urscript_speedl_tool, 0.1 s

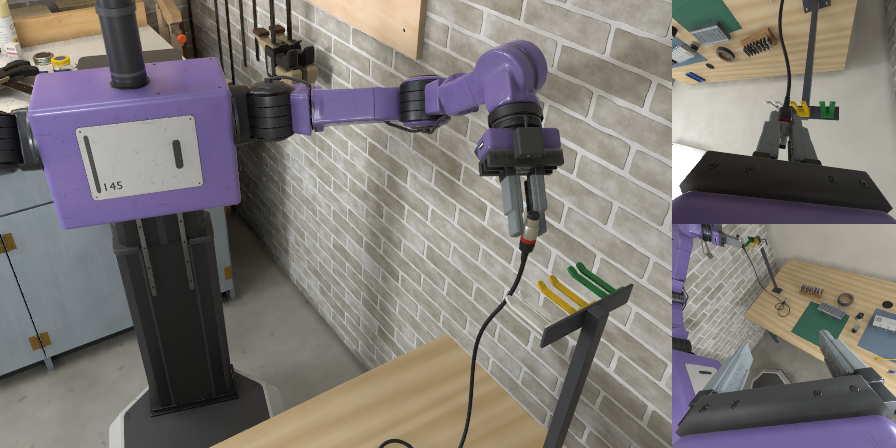R -439 321 657, 74 66 -17, -30 8 -95, 94. L 243 475 648, 4 64 -76, 100 1 6, 17. Base. Camera 929, 0 59 81, 100 -1 0

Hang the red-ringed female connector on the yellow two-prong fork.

speedl(in_tool([0.000, 0.000, 0.000, 0.00, 0.00, 0.00]), a=5) # right
rq_move(0) # right
speedl(in_tool([-0.034, 0.037, 0.048, 0.00, 0.00, 0.00]), a=5) # left
rq_move(254) # left
set_base([0.000, 0.000, 0.00])
